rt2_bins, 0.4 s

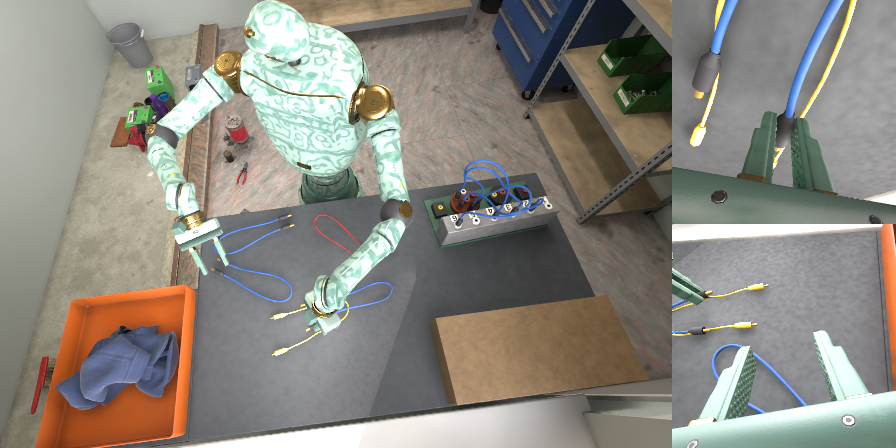R 637 -19 172, 55 61 -57, 74 -67 0, 50. L 658 282 44, 28 -19 -94, 57 82 0, 14. Base. Camera 771 471 1028, -39 -24 -89, -39 92 -7

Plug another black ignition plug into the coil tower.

0 127 128 128 128 128 128 138 120 97 178 133 134 83 254 128 128 128
